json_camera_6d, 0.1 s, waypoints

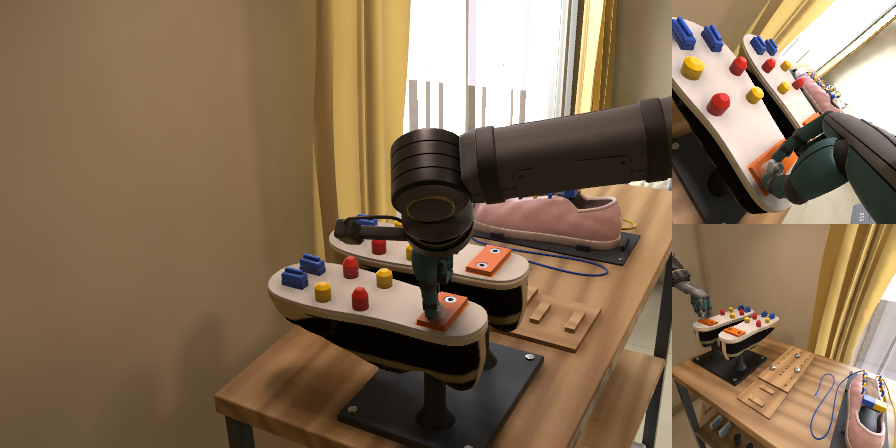R 104 84 828, 5 91 42, 28 -42 87, 8, tips 13 25 104, 16 53 105, 5 38 52. Base. Camera 612, -6 -91 -42
{"arm": {"position": [0.104, 0.084, 0.828], "rotation": [-0.960, -0.074, 0.271, 0.276, -0.416, 0.866], "gripper": 0.008, "thumb": [0.013, 0.025, 0.104], "index": [0.016, 0.053, 0.105], "middle": [0.005, 0.038, 0.052]}, "base": [0.000, 0.000, 0.000]}

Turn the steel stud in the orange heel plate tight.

{"arm": {"position": [0.106, 0.084, 0.827], "rotation": [-0.871, -0.163, 0.463, 0.487, -0.396, 0.778], "gripper": 0.000, "thumb": [0.015, 0.041, 0.099], "index": [0.016, 0.036, 0.099], "middle": [0.005, 0.037, 0.053]}, "base": [-0.001, -0.001, 0.000]}
